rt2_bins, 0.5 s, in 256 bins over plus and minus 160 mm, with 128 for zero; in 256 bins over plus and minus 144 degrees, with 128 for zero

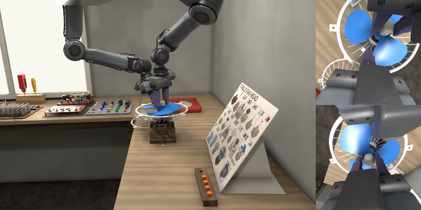R 286 -36 176, 0 0 -100, 97 23 0, 41. L 303 38 143, 7 -49 -87, -99 -13 0, 0. Base. Camera -293 -1018 473, 48 84 -26, 86 -50 -4

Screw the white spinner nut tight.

0 128 127 128 128 128 185 144 128 128 128 128 128 128 255 128 128 128
